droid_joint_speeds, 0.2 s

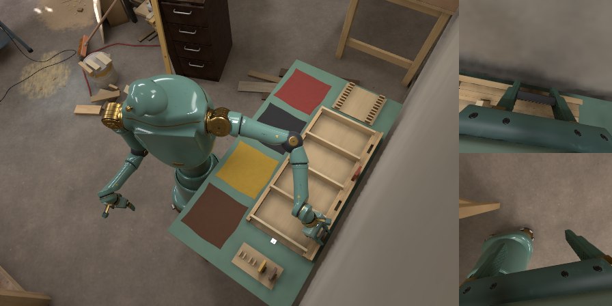R joints 3 -3 19 105 135 125 117, 342 -329 722, 0 0 -100, 0 -100 0, 110. L joints 37 82 -53 77 61 -58 94, 430 721 885, 29 55 -78, 88 -47 0, 55. Torso joints 340. Base. Camera 793 481 2396, -44 -14 -89, -12 99 -9

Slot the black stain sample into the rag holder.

[0.00, 0.00, 0.00, 0.00, 0.00, 0.00, 0.00, 0.00, -0.03, -0.03, -0.01, -0.03, -0.04, 0.04, 0.02, 0.59, 0.000, 0.000, 0.000, 0.00]
